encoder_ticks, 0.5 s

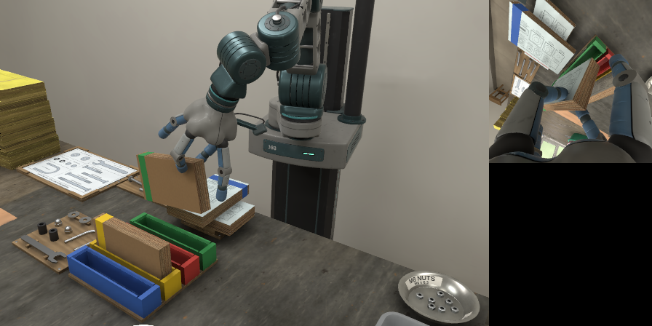R joints -27 19 19 103 51 55 -19, 558 -57 242, -6 -46 -89, 96 -27 8, 23, tips 0 -19 156, 97 0 156, 0 23 157, -98 0 155. Torso joints 581. Base. Camera 1273 377 620, -83 -36 -41, -40 91 1
1746,2266,2266,3214,2624,2668,1832,23,0,-19,156,97,0,156,0,23,157,-98,0,155,581,0,0,2048

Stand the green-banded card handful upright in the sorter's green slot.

1726,2218,2422,3200,2666,2574,1860,9,0,0,145,97,0,156,0,-12,135,-97,0,155,581,0,0,2048
